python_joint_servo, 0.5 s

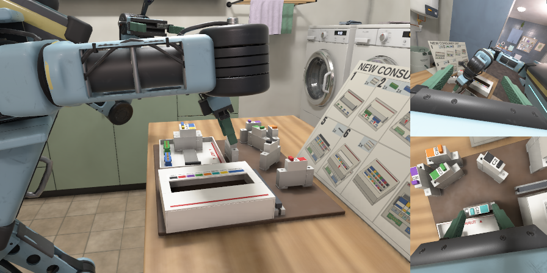R joints 122 23 -96 107 -106 87 96, 515 -70 80, 33 -7 -94, -20 -98 0, 60. L joints 66 26 5 134 -83 78 -1, 402 131 342, 25 -97 -7, -96 -25 7, 110. Torso joints 397. Base. Camera 182 -755 344, 34 88 -33, 93 -36 -1
right.servo_j([2.132, 0.409, -1.669, 1.870, -1.858, 1.523, 1.677])
right.gripper.move(0.060)
left.servo_j([1.160, 0.447, 0.079, 2.341, -1.456, 1.358, -0.011])
left.gripper.move(0.110)
torso.move(0.397)
base.move(0.000, 0.000, 0.000)

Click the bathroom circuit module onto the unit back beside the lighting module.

right.servo_j([2.115, 0.408, -1.680, 1.869, -1.879, 1.510, 1.682])
right.gripper.move(0.035)
